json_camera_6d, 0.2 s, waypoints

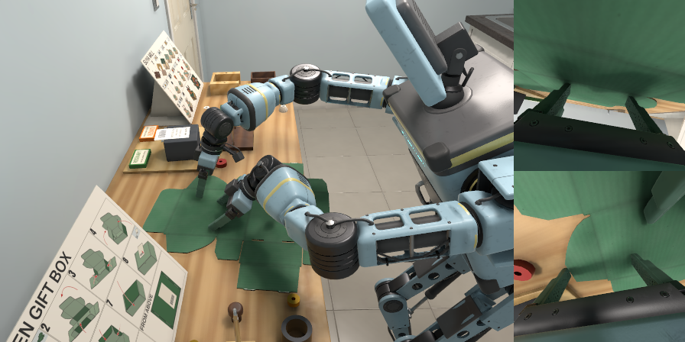R -159 34 1231, -24 80 55, -12 53 -84, 110. L -107 116 1114, -70 54 47, -13 56 -82, 100. Base. Camera 729, -4 -83 -56
{"right": {"position": [-0.159, 0.034, 1.231], "rotation": [0.963, 0.267, 0.028, -0.124, 0.532, -0.837], "gripper": 0.110}, "left": {"position": [-0.107, 0.116, 1.114], "rotation": [0.702, 0.635, 0.322, -0.126, 0.556, -0.822], "gripper": 0.100}, "base": [0.000, 0.000, 0.000]}

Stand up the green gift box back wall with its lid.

{"right": {"position": [-0.161, 0.039, 1.223], "rotation": [0.964, 0.264, 0.025, -0.120, 0.517, -0.848], "gripper": 0.110}, "left": {"position": [-0.106, 0.134, 1.122], "rotation": [0.729, 0.614, 0.303, -0.123, 0.553, -0.824], "gripper": 0.100}, "base": [0.000, 0.000, 0.000]}
